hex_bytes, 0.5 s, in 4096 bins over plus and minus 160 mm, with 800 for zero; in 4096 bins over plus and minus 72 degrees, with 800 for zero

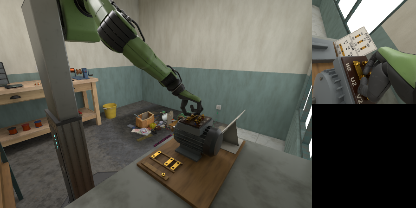R 173 279 627, 9 98 -15, 100 -10 -2, 1, tips 18 35 105, 19 59 108, 7 43 68, -10 41 61. Base. Camera 469, 0 32 95, 100 1 0

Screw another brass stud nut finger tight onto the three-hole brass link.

8147ED80882587DCB1FFF7FD8127F97F97DF7E88008057D77FF80E7DD800800800
